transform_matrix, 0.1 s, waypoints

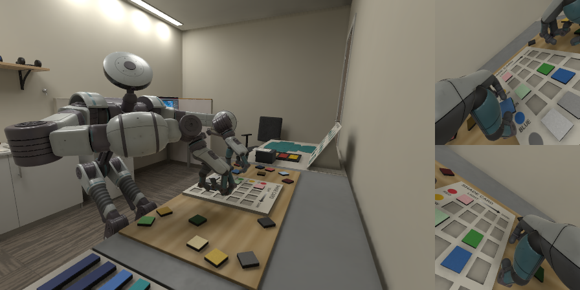R 833 -125 49, -7 0 -100, 99 9 -7, 26, tips 25 26 133, 25 91 135, 8 54 92. L 778 140 51, 1 0 -100, -99 13 -1, 19, tips 25 -30 133, 25 -85 135, 9 -55 80. Base. Camera 1230 -721 368, -54 82 -19, 83 55 3
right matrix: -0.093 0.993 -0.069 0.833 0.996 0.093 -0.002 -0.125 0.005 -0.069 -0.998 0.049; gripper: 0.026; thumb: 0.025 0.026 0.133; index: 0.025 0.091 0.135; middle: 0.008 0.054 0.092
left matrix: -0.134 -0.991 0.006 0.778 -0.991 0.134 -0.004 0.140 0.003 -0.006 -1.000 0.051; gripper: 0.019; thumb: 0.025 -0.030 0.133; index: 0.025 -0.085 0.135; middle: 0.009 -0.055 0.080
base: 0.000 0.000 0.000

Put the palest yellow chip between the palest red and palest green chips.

right matrix: -0.132 0.987 -0.087 0.857 0.991 0.132 -0.008 -0.181 0.004 -0.088 -0.996 0.049; gripper: 0.027; index: 0.024 0.091 0.136
left matrix: -0.079 -0.997 0.005 0.772 -0.997 0.079 -0.004 0.112 0.003 -0.005 -1.000 0.051; gripper: 0.004; thumb: 0.025 -0.035 0.131; index: 0.026 -0.078 0.133
